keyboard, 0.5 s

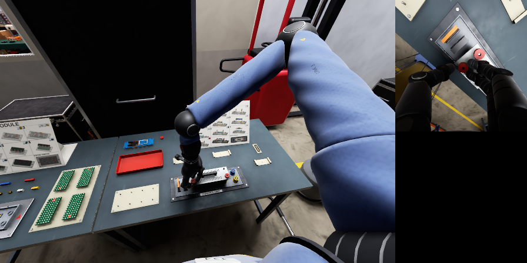R -26 668 356, 0 100 0, 57 0 82, 25, tips 0 -25 177, 15 23 178, -15 23 178. Base. Head -12 43. Camera 777, 0 68 73, 100 0 0

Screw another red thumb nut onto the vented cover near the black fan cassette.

> d2 f5 q41 x14 thumb 0 9 0 middle 0 -2 0
